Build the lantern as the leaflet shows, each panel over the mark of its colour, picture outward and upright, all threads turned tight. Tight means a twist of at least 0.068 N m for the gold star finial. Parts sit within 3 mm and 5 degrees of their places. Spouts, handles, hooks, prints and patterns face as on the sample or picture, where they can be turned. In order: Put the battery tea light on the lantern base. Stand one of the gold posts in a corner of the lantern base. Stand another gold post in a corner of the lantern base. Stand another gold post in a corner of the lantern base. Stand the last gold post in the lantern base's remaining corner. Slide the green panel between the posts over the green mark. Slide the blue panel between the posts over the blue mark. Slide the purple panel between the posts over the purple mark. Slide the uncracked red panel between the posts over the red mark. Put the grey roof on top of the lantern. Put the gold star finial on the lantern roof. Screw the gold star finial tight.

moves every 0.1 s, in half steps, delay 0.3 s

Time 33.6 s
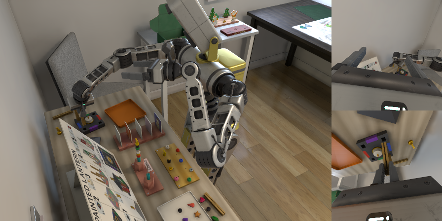C540 R394718511470585543416498445014e449666548 L469623456402507521522519596110e539676403

R500512500
R500508500
R500504500
hold
hold
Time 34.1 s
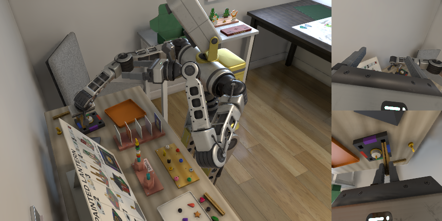C540 R394721510467582547418500443014e450668545 L469623456402507521522519596110e539676403

R500502500
R500504500
R502508500502500500500
R502510500
R502514500
R500516500
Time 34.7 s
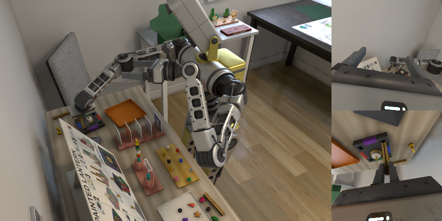C540 R394722510467582547418500443014e450668544 L469623456402507521522519596110e539676403

R500520500500498500500
R500528500
R500532500
R500534502
R498534502500500498500
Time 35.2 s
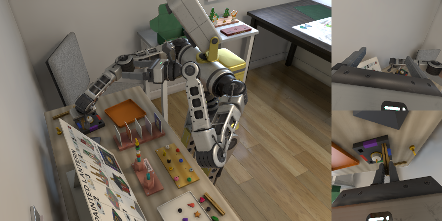C540 R394727510467582547418500443014e451670543 L469623456402507521522519596110e539676403

R498542502
R498548502
R499552504
hold
hold
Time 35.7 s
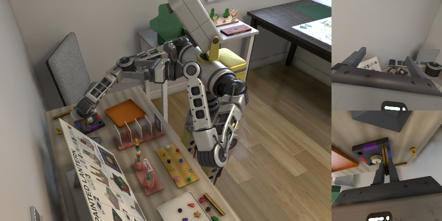C540 R394728509466580549418500443014e452672541 L470623456402507521522519596110e539676403

hold
R499536504
R499520504
R499510504
R501502504497500495518
R503500504
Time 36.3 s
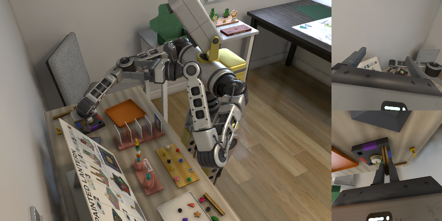C540 R394728509466581548418500443014e451672542 L469623456402507521522519596110e539676403

R500498502
R500498500500500500500
R500498498
R500490498
R502478500
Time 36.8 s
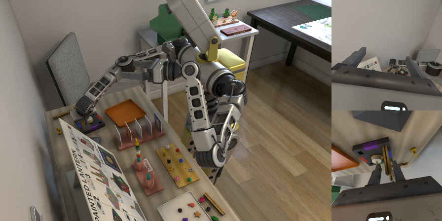C540 R394728510467582547418501443032e451671543 L469623456402507521522519596110e539676403

R504462497
R502448498496502501500
R498446500490508502500
R493448508482514504500
R487456517474518503500
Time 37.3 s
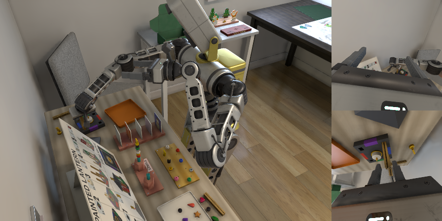C540 R394720509467582547418500443032e450667544 L469623456402507521522519596110e539676403

R481462526470520504500
R476472534468522505500
R473480538468522505500
R470488541470522504500
R468494542471522506500
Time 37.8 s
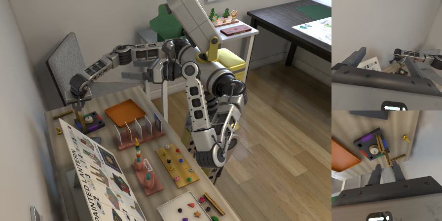C540 R390708514471590531410484460032e447661557 L469623456402507521522519596110e539676403

R468500543469522507500
R468504543468522505500
R468508543470522504500
R468512542470522504500
R469516539469522507500
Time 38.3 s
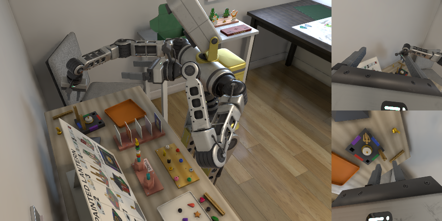C540 R382707526470595509405472486032e446663575 L469623456402507521522519596110e539676403

R469520539469522507500
R469524539468522505500
R471528537468522505500
R473532534471522506500
R474536532471522506500
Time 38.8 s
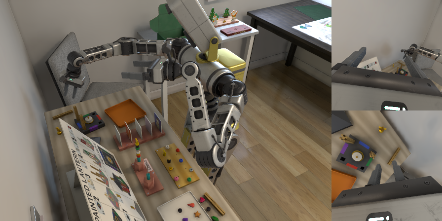C540 R373712537465593488407467516032e449668588 L469623456402507521522519596110e539676403

R477540527468522505500
R479544525468522505500
R482546522471522506500
R483548518471522506500
R486546513469522507500
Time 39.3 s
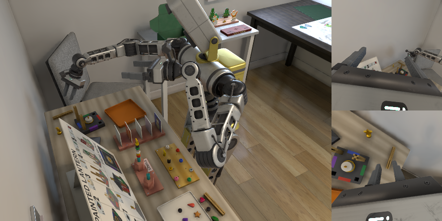C540 R366722546456585470415472545032e453675598 L469623456402507521522519596110e539676403

R489540508469522507500
R493532504468522505500
R494528501468522505500
R494528501471522506500
R496526501473520506500
